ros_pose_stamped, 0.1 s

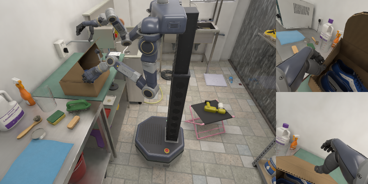R 559 -17 1257, 48 22 -85, 87 -2 49, 68, tips 15 5 124, 21 88 125, 4 89 125, -13 89 122, -28 91 108. L 533 153 1043, 69 -38 -62, -49 -87 0, 0, tips 16 -39 124, 21 -54 125, 4 -51 125, -12 -52 120, -27 -51 110. Base. Camera 12 962 1616, 15 -76 -64, -99 -15 -5
right_pose: {position: {x: 0.5594, y: -0.0170, z: 1.2568}, orientation: {x: 0.666, y: 0.694, z: 0.254, w: 0.102}}
right_gripper: {position: 0.0684}
right_thumb: {thumb_x: 0.0146, thumb_y: 0.0051, thumb_z: 0.1241}
right_index: {index_x: 0.0215, index_y: 0.0882, index_z: 0.1250}
right_middle: {middle_x: 0.0040, middle_y: 0.0888, middle_z: 0.1251}
right_ring: {ring_x: -0.0128, ring_y: 0.0888, ring_z: 0.1219}
right_little: {little_x: -0.0277, little_y: 0.0911, little_z: 0.1083}
left_pose: {position: {x: 0.5330, y: 0.1534, z: 1.0426}, orientation: {x: 0.871, y: -0.226, z: 0.423, w: 0.110}}
left_gripper: {position: 0.0000}
left_thumb: {thumb_x: 0.0158, thumb_y: -0.0388, thumb_z: 0.1237}
left_index: {index_x: 0.0208, index_y: -0.0545, index_z: 0.1251}
left_middle: {middle_x: 0.0041, middle_y: -0.0515, middle_z: 0.1248}
left_ring: {ring_x: -0.0117, ring_y: -0.0516, ring_z: 0.1202}
left_little: {little_x: -0.0272, little_y: -0.0511, little_z: 0.1096}
base: {forward: 0.0000, left: 0.0000, turn_left: 0.000}

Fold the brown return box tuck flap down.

right_pose: {position: {x: 0.5640, y: -0.0050, z: 1.2422}, orientation: {x: 0.657, y: 0.701, z: 0.255, w: 0.109}}
right_gripper: {position: 0.0685}
right_index: {index_x: 0.0214, index_y: 0.0883, index_z: 0.1250}
right_middle: {middle_x: 0.0040, middle_y: 0.0890, middle_z: 0.1251}
right_ring: {ring_x: -0.0128, ring_y: 0.0889, ring_z: 0.1219}
right_little: {little_x: -0.0278, little_y: 0.0913, little_z: 0.1083}
left_pose: {position: {x: 0.5330, y: 0.1522, z: 1.0425}, orientation: {x: 0.869, y: -0.231, z: 0.423, w: 0.113}}
left_thumb: {thumb_x: 0.0090, thumb_y: -0.0633, thumb_z: 0.1126}
left_index: {index_x: 0.0198, index_y: -0.0345, index_z: 0.1152}
left_middle: {middle_x: 0.0050, middle_y: -0.0472, middle_z: 0.1231}
left_ring: {ring_x: -0.0119, ring_y: -0.0509, ring_z: 0.1193}
left_little: {little_x: -0.0271, little_y: -0.0511, little_z: 0.1096}
base: {forward: 0.0001, left: -0.0001, turn_left: 0.000}
